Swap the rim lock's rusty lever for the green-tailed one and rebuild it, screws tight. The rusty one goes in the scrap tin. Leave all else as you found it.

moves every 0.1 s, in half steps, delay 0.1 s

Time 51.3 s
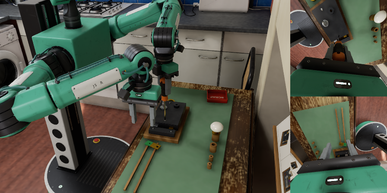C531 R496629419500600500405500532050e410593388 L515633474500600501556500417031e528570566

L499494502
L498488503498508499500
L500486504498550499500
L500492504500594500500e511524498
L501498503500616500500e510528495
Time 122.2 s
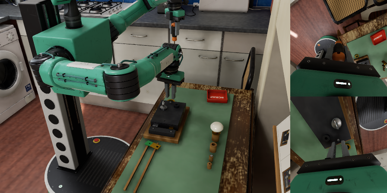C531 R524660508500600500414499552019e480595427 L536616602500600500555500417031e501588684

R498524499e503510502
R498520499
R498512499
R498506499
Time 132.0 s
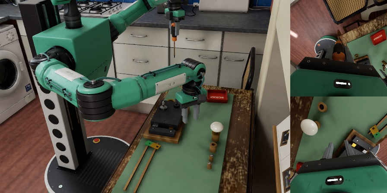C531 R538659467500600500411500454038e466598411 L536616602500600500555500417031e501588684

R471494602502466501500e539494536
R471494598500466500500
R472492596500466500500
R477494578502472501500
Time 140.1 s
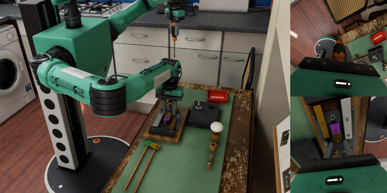C531 R522670492499600500405499531033e471600416 L536616602500600500555500417031e501588684

hold
R498498499501500498467
hold
R497498498500500500500
hold
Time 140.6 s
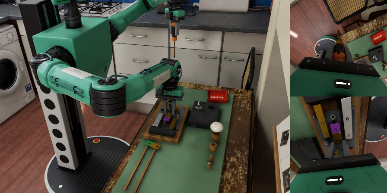C531 R522670492500600501405500531025e471600415 L536616602500600500555500417031e501588684

hold
hold
R498490499
R497480501
R501464506
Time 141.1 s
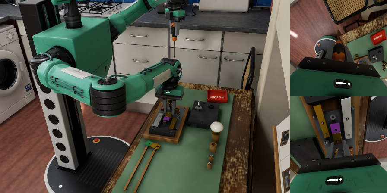C531 R522669492500600501405499531024e471600415 L536616602500600500555500417031e501588684

R508458514e510474514
R520464536
R532480558
R545494576
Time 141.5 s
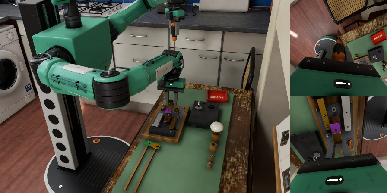C531 R526662499499600500405499531024e476596422 L536616602500600500555500417031e501588684

R551500584
R552502590e559504587
R550504589e551500587
R551504587
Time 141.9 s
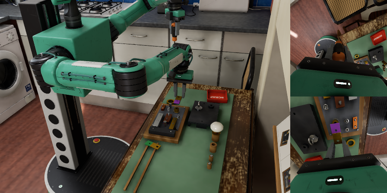C531 R536662516499600500405499531024e486597435 L536617602500600500555500417031e501588684

R551504587
R548506585
R543510577
R533524556
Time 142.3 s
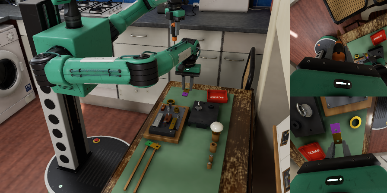C531 R548664534499600500405499531024e495599455 L536616602500600500555500417031e501588684

R521540534e511522542
R509550513
R501552503
R498540499
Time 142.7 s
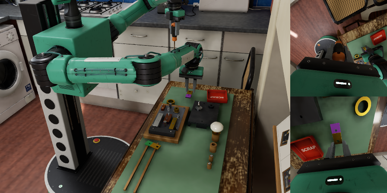C531 R552675541500600500405500531024e499605465 L536616602500600500555500417031e501588684

R498524499
R497510498
R497502498500500500511
hold
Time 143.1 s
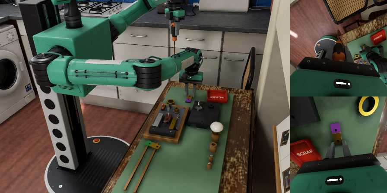C531 R552678541500600500405500531033e499608465 L536616602500600500555500417031e501588684

hold
hold
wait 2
R498484499
R497468498
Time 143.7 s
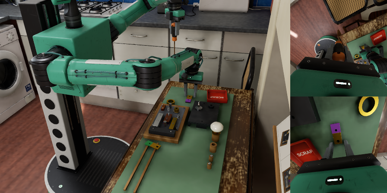C531 R552677541500600500405500531035e499607465 L536616602500600500555500417031e501588684

R494446494
R489434484e493460481
R477440462
R462458440
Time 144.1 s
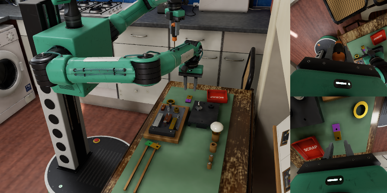C531 R551667538500600500405500531035e498602463 L536616602500600500555500417031e501588684

R450476421
R446488414500500500497e464488411
R443492410e458490409
R443492410e452492411
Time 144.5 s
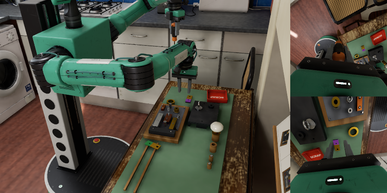C531 R539662520500600501405500531032e489597441 L536616601500600500555500417031e501588684

R443492410e449496416
R443492410e442492416
R444492413
R450492419
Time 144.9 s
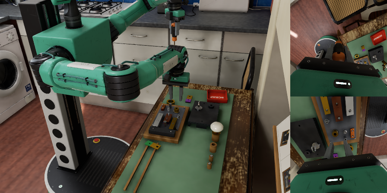C531 R529661503500600501405500531032e480595427 L536616602500600500555500417031e501588684

R462494440
R477496462
R487498483
hold
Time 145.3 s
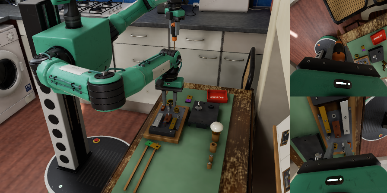C531 R522660492500600501405500531032e470595416 L536616602500600500555500417031e501588684

hold
hold
R498508499
R498522499
R500538500
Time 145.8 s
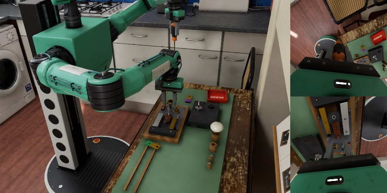C531 R522661492500600500405500531032e470597415 L536616602500600500555500417031e501588684

R500546500e507516504
R498540499498500499500e507516504
R498526499e505512503
Re503510502
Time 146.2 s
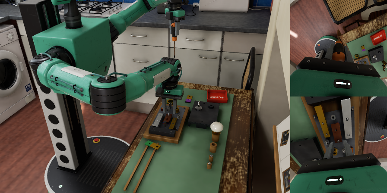C531 R522670492500600500405500531032e471599416 L536616602500600500555500417031e501588684

R498502499
hold
hold
R497498498501500498468
